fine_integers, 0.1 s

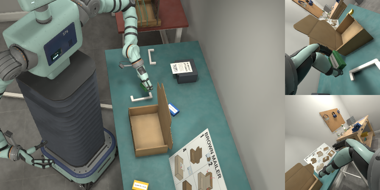R 319 -376 305, 50 86 -11, 86 -49 9, 81, tips 13 -10 103, 18 89 104, 3 90 105. L 371 250 122, 27 8 -96, -89 41 -21, 54, tips 13 -6 105, 18 -73 106, 4 -73 105. Base. Camera 950 -673 1563, -32 49 -81, 82 58 3
31915,-37599,30544,-16614,-10600,-15734,8060,1259,-1033,10330,1784,8896,10429,338,8961,10529,37097,24998,12220,-15726,24029,-1202,5411,1272,-610,10472,1794,-7273,10584,400,-7290,10535,0,0,0

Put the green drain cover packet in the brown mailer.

31908,-37590,30546,-16607,-10599,-15734,8060,1258,-1031,10331,1784,8895,10429,337,8960,10529,39662,21015,12000,-14762,24703,-1002,3941,1382,-2615,10268,1753,-6204,10559,335,-6306,10403,-7,7,-4
